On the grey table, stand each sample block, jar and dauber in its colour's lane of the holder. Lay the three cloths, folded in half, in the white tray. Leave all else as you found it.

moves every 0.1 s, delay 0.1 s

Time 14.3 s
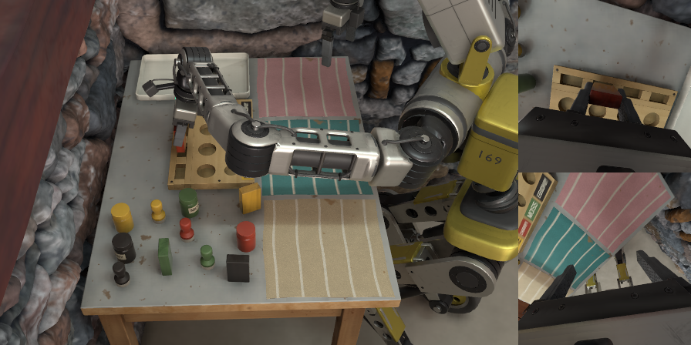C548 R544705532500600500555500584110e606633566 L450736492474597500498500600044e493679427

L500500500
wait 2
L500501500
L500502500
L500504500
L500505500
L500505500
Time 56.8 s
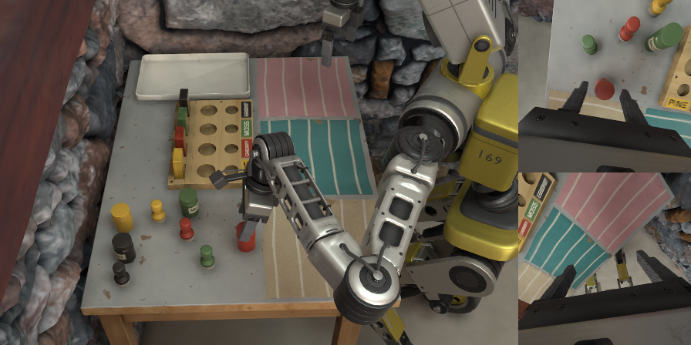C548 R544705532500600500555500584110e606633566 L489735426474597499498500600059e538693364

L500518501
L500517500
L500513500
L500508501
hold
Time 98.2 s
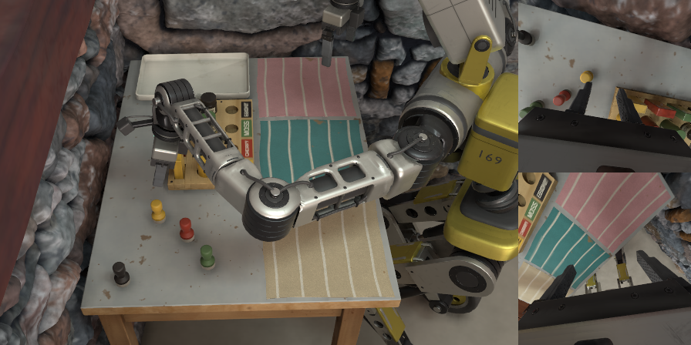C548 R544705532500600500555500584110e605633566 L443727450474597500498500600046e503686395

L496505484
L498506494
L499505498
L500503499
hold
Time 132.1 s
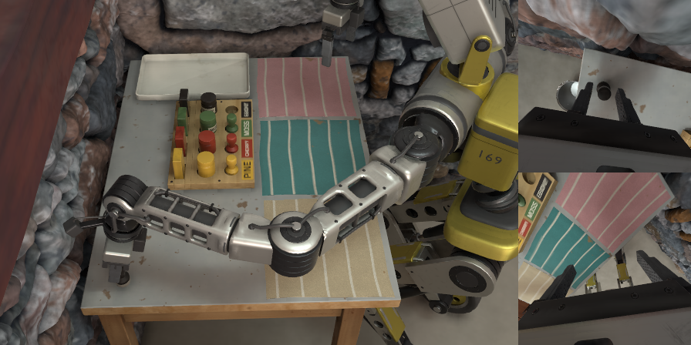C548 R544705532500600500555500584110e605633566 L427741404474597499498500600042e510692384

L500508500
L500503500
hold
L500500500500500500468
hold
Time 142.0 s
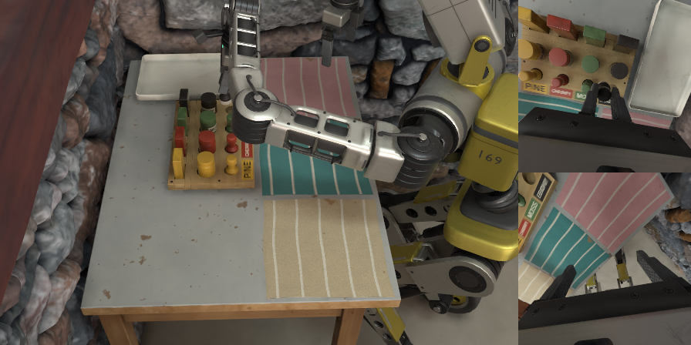C548 R544705532500600500555500584110e605633566 L477723524475597499498500600023e496682455

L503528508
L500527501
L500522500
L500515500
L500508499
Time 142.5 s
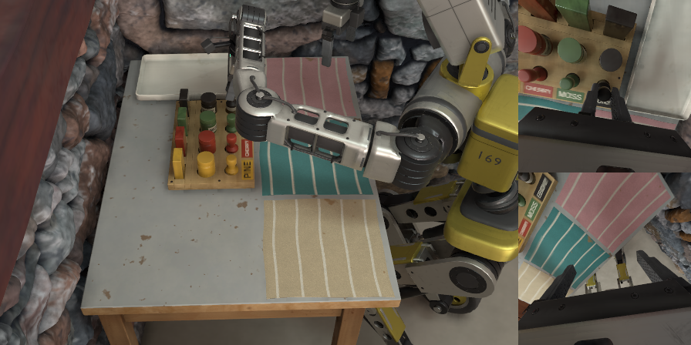C548 R544705532500600500555500584110e606634566 L479736528474597499498500600023e496687456

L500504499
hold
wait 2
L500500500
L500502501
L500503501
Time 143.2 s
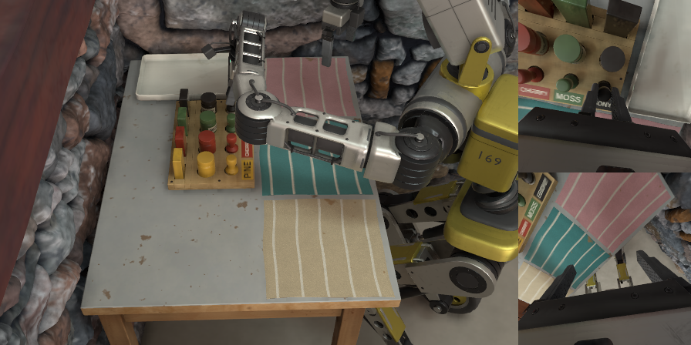C548 R544705532500600500555500584110e606634566 L479737528474597499498500600023e496688456

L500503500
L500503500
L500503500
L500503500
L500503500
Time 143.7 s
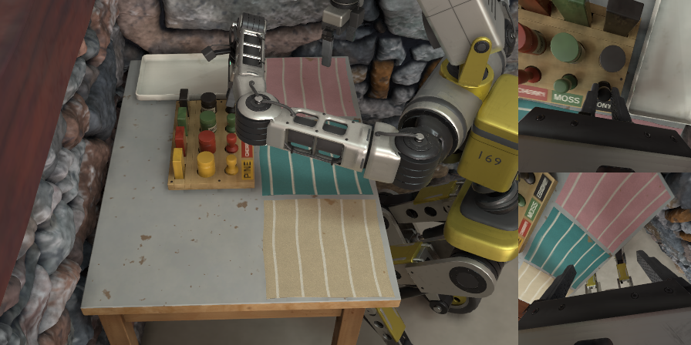C548 R544705532500600500555500584110e606634566 L478739528474597499498500600023e496689456

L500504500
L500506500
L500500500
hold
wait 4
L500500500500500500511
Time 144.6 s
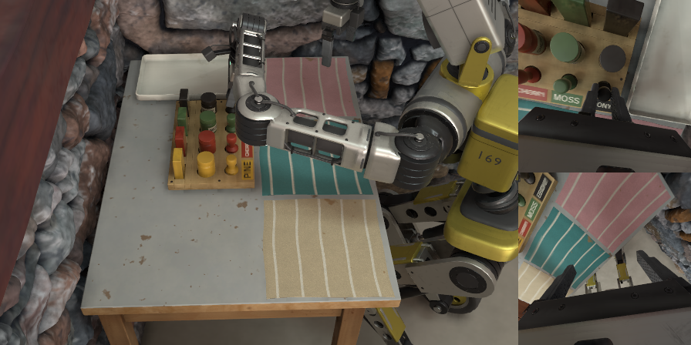C548 R544705532500600500555500584110e606634566 L478739528474597499498500600023e496689456

hold
hold
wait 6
L500497500
L500492500500500500506
L500485500
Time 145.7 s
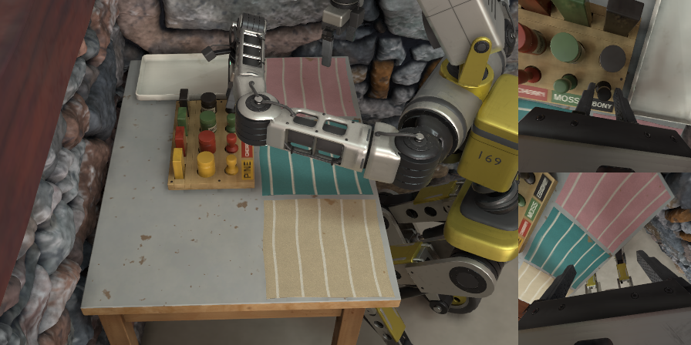C548 R544705532500600500555500584110e606634566 L478738528474597499498500600034e496688456

L500478500500500500510
L500473500
L500470500500500500504
L500472500
L500476500
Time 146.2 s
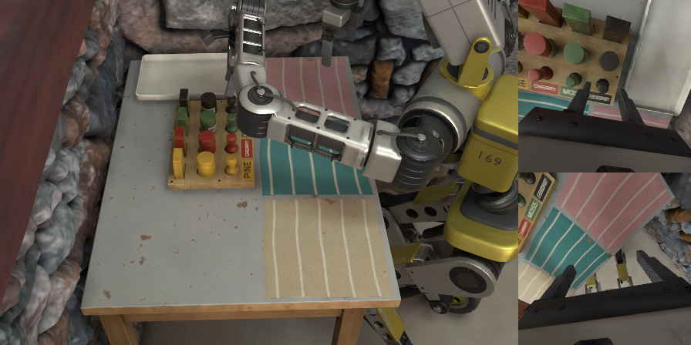C548 R544705532500600500555500584110e606634566 L478724528474597500498500600049e497682457

L500484500
L500490500
L500496500
L500498500
hold
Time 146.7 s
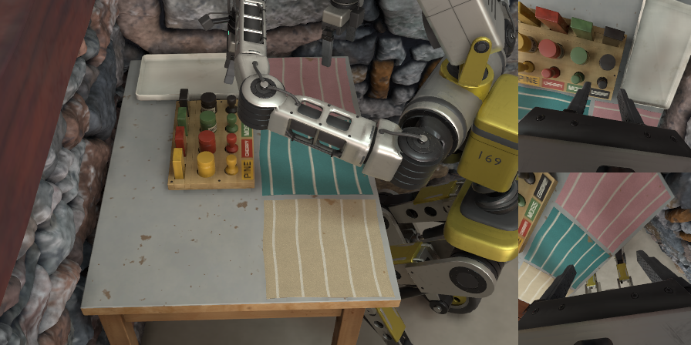C548 R544705532500600500555500584110e606634566 L479718528474597499498500600049e498679458

hold
hold
B500500502
B500500508
B500500517
B500500527
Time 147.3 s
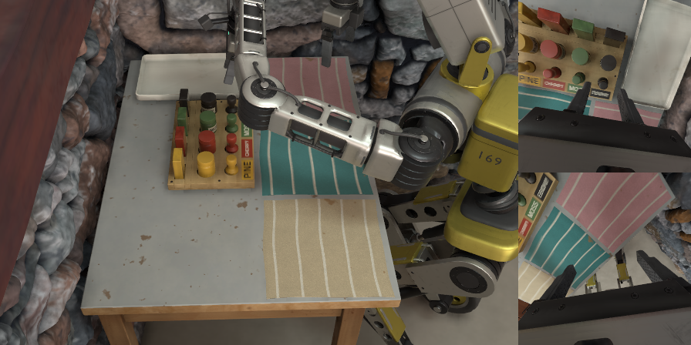C548 R543705531500600500554500584110e603634566 L478718526474597499496500600049e498679455

L499500499 B500500536
B500500543
R499500499 B500500550
B500500557
L500500499 B500500564
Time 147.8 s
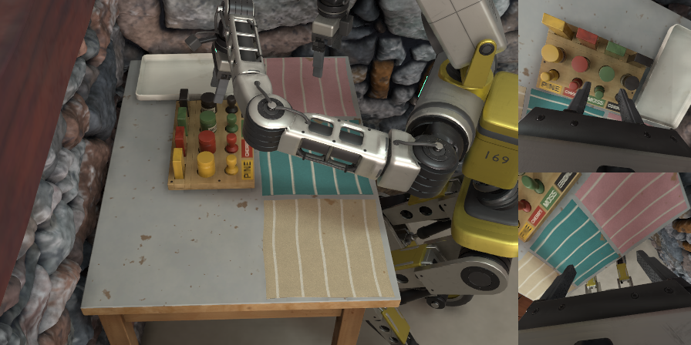C548 R534705520500600500539500592110e587634563 L471718504475597495480500598049e503679436

B500500569
B500500573
B500500576
B500500578
B500500580
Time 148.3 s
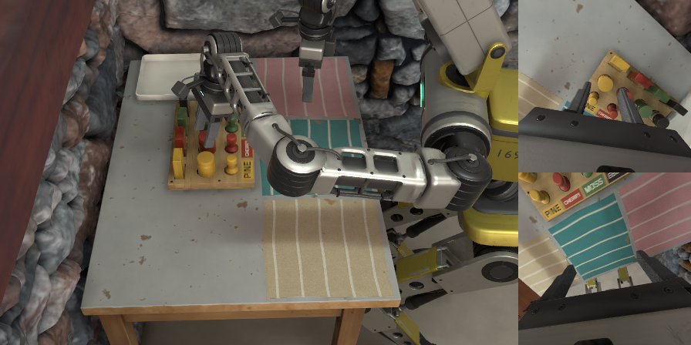C548 R524705498500600500513500599110e562634554 L467718465477597488454500589049e517679408

B500500580
B500500579
B500500577
B500500574
B500500570
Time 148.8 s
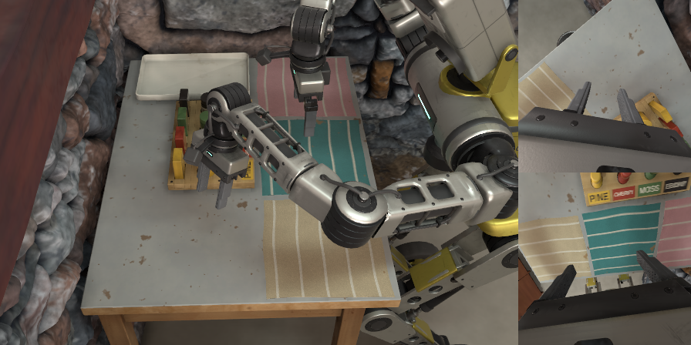C548 R520705471500600500482500598110e540634536 L476718423482597482430500571049e541679384

B500500565
B500500559
B500500552
B500500545
B500500537
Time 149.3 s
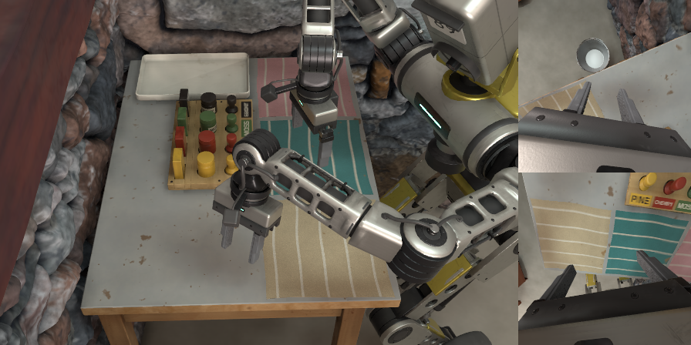C548 R523705451500600500460500592110e527634520 L490718394486597478415500553049e561679371

R500500501 L500500501 B500500529
B500500520
L499500501 B500500511
B497500503
B486500500
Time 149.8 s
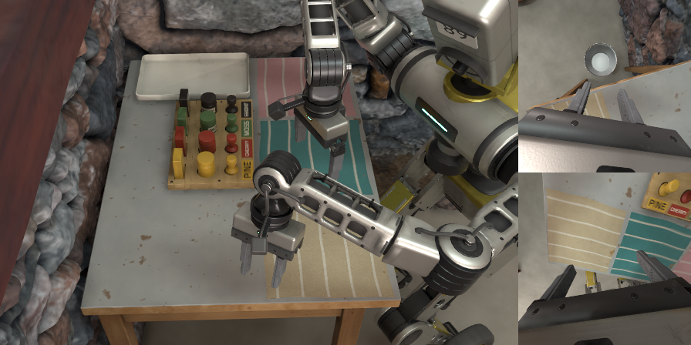C548 R525705444500600500453500588110e525634515 L497718385488597477411500546049e568679369

B470500499
B456500500
B449500500
B450500500
B457500500
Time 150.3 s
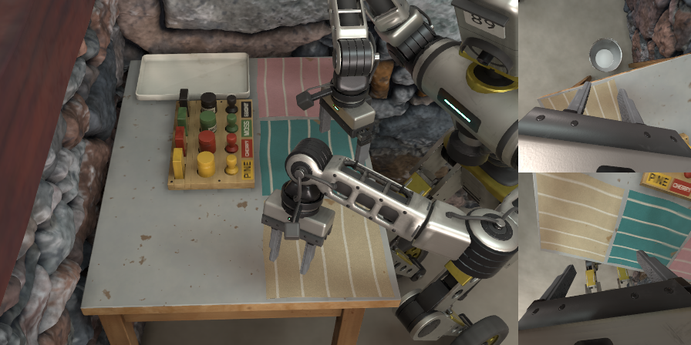C548 R543705454500600500453500588110e545634526 L515718395488597477411500546049e588679380

B470500500
B486500500
hold
hold
hold
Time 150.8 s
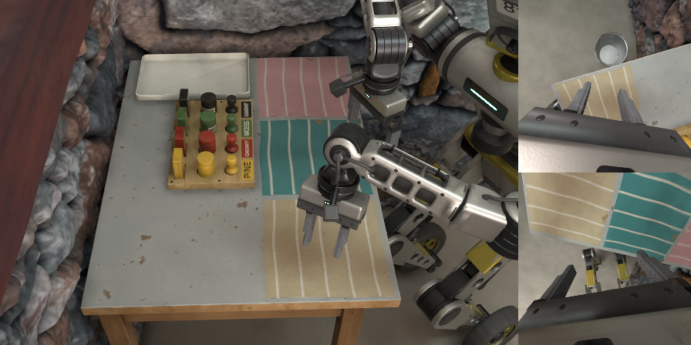C548 R552705459500600500453500588110e552634530 L524718400488597477411500546049e595679383

hold
hold
R499501500500501500500 L500501500500502500500
R499502499500503500497 L500502500500504499500
R498505498500507500500 L500503500500508499500
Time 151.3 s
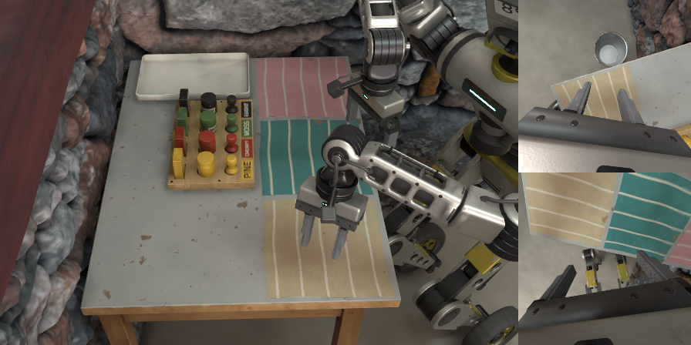C548 R552705459500600500455500589107e552634530 L524718400488597478413500549049e595679383

R496507498500510500497 L501504501500512499500
R495508498500512500500 L501505501499515498500
R495509498500513500497 L501506501499517497500
R495509497500514500500 L501507501499518497500
R495509497500514500497e494505496 L501506500500518498500
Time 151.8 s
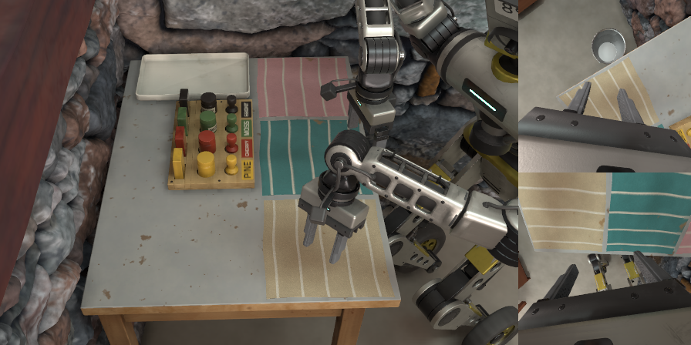C548 R549710458500600500477500597101e552634527 L525721400486597480430504572049e597681381

R495509497500514500500 L501506500500518498500
R494510497500514500497 L501507501500518498500
R494509497500513500500 L501507502499518498500
R495509498500513500497 L501506501499518497503
R495510498500514500500e497503496 L501506500499518497500
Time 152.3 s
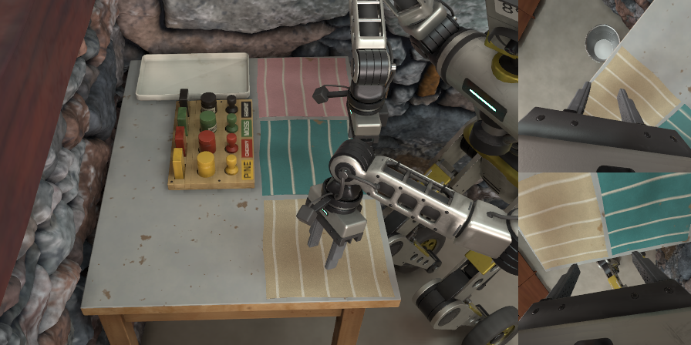C548 R546715457500600500503500600092e550635524 L525725401484598485460508591052e598684379

R495510497500514500497e493506497 L501506500500517498500
R494509497500514500500e495505496 L501507501500517498500
R494509497500514501497e498503495 L501506502499518498500
R495509498500514501500e496505496 L501506501499518497500
R495509497500513500497e493507497 L501506500500517497500
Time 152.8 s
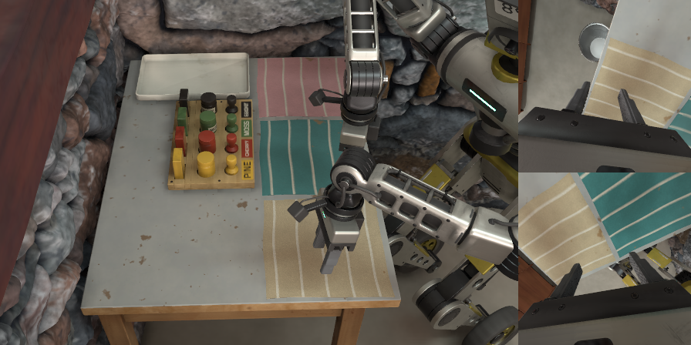C548 R543720455500600500530500595086e547638522 L526728401484598489493510599052e600686378

R494509497500513500500e494506496 L501507501500517498500
R495510497500514500497e495506496 L502507501499518498500
R495510497500514500500e495505496 L502506501499518498500
R495509498500514500497e495506497 L501506501500518498500
R495509497500514500500e496505497 L502506501500518497500
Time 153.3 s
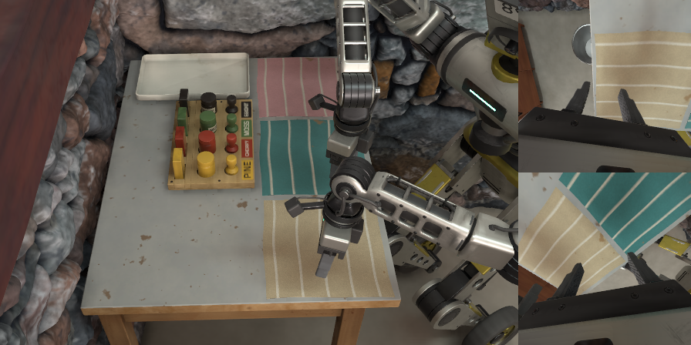C548 R540725454500600500554500584077e544642519 L527732402485599494527510596052e600688377

R495510497499514500497e494507497 L502506501499517497500
R494509497500513500500e492509498 L501506501499517498500
R494509498500513500497e491510498 L501507501500518498500
R495509497500514500500e495507497 L502507500500518498500
R495509497500514500496e498504495 L502506500499518498500
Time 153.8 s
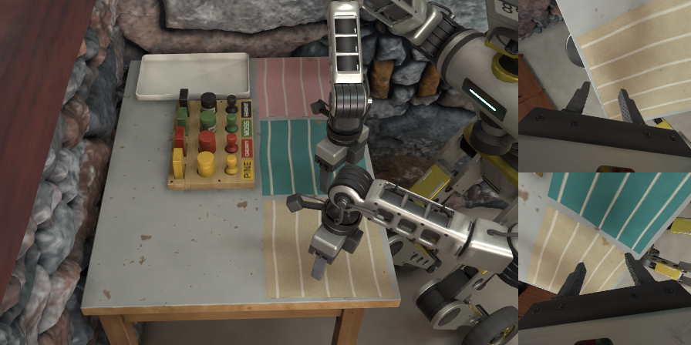C548 R537731452500600500574500567071e541646518 L528735402488599498558509581052e601689377

R495510497500514501500e496506496 L502506501499518498500
R495510498500514501500e493509498 L502506501499518497500
R495509498500513500500e495508497 L502507501499517497500
R494509497500513500494e495508497 L501507501500517498500
R494509497500514500500e496508496 L501506500500518498500
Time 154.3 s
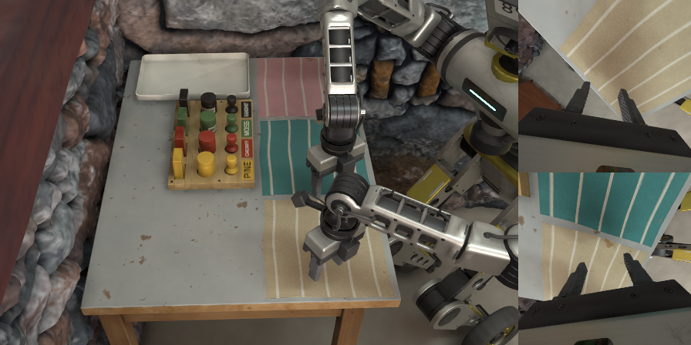C548 R534736450500600500589500545061e538650516 L529739403492600500582507556052e600691377

R495510497500514500497e495508497 L502506500499518498500
R495510497500514500500e496507497 L502507501499518497500
R495509497500514500497e496508497 L502507501499518497500
R495509498500514500500e496508497 L502506500500517498500
R495509497499513500500e496508498 L502505500500517498500
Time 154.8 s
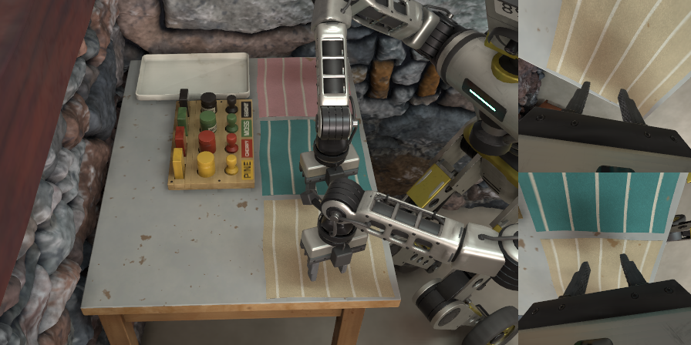C548 R532741449500600500598500519055e536655514 L530742403497600500597503525052e599692378

R495509497500512500500e496507497 L502505500499516498500
R496507498500510500497e496508498 L501505501499514498500
R498505499500507500500e497505500 L501503500500509499500
R498503500500504500500e499503500 L501502500500505499500
R499501499500502501500e500501499
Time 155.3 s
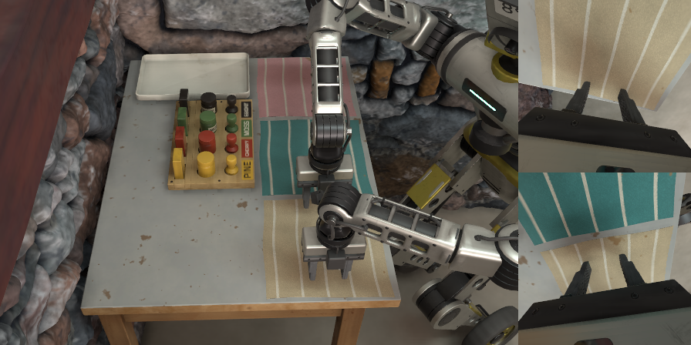C548 R530744448500600500600500503052e534658513 L530744403500600500600500503052e598693379

L500501500500501500500
R500500500500500500500
hold
hold
hold
R500502500 L500501500
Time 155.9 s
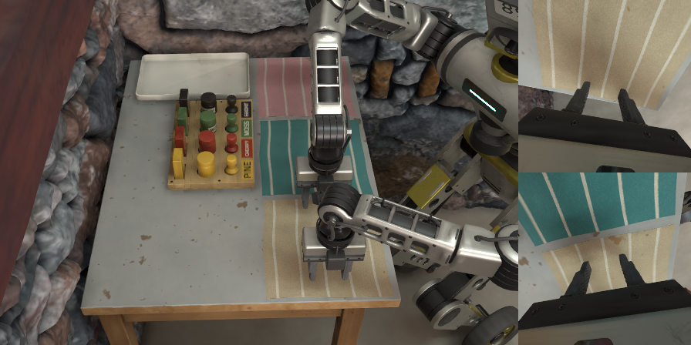C548 R530745448500600500600500502052e534658513 L530745403500600500600500502052e598693379

R500504501 L500503501
R501506501 L500506501
R501507501 L501508501
R501508501 L501509501
R501509501e496507501 L501509501
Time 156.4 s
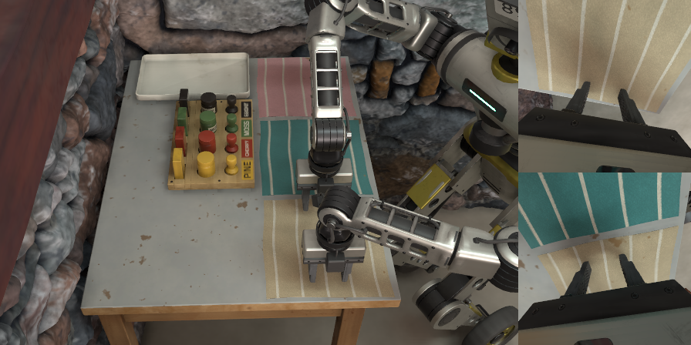C548 R530748448500600500600500502052e533659512 L531748403500600500600500502052e598695378

R501507501e495509503 L501507501
R500504501e496507503 L500504501
R500502501
hold
hold
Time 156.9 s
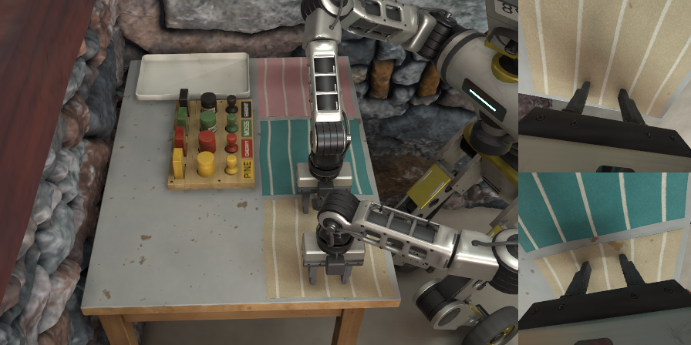C548 R530750449500600500600500502052e532662513 L531750404500600500600500502052e598696379

hold
R500501500 L500501500
R500502500 L500503500
R500503500 L500504500
R500504500 L500504500
L500505500
hold
R500504500500500500495 L500505500500499500495
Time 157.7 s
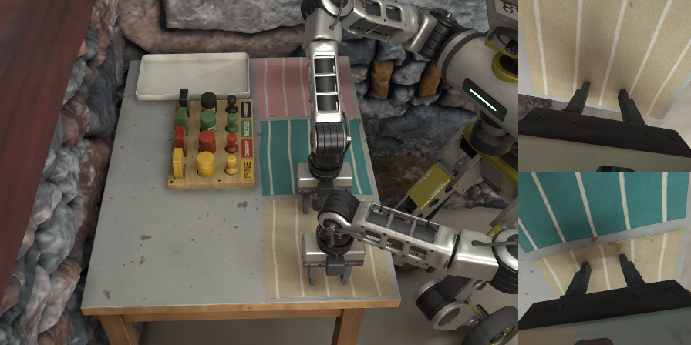C548 R530750449500600500600500502052e532663513 L531751404500600500600500502052e598696379

hold
L500505500500500500500
hold
R499503500500500500494 L500505500500500500494
hold
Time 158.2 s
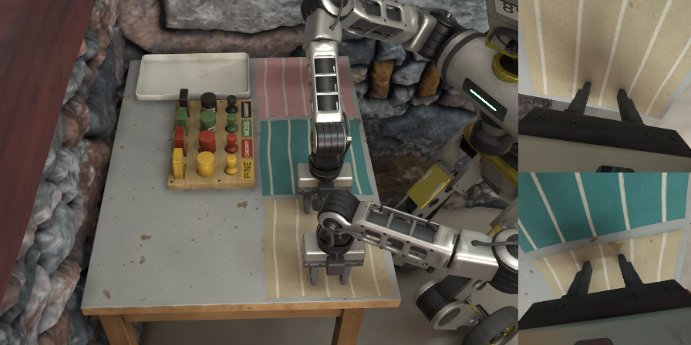C548 R530750449500600500600500503043e532663513 L531751404500600499600500503043e598696379

hold
R499504500 L500504500
R499504500500500500494 L500504500501500500494
hold
R499503500 L499505500
hold
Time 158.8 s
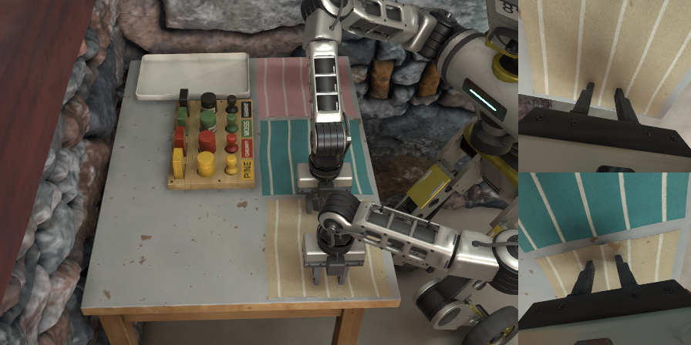C548 R530750449500600500600500502038e532663513 L531751404500600500600500503038e598696379

R499504500500500500494 L499505500500500500494
hold
hold
L500504500
R499504500500500500494 L500504500500500500493
hold
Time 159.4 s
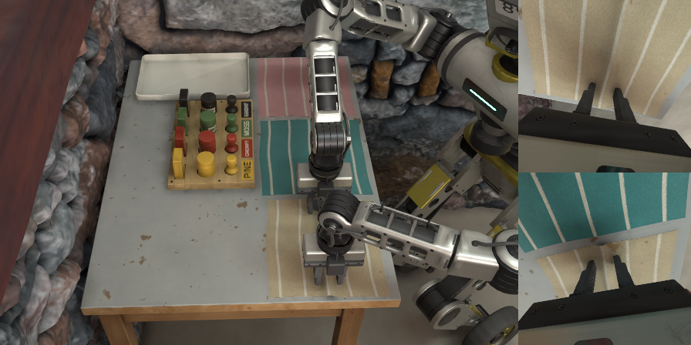C548 R530750449500600500600500502027e532663513 L531751404500600500600500503027e598696379

L499505500
hold
R500504500500500500494 L499505500500500500494
hold
L500505499
hold
R499504501500500500494 L500505499500500500494
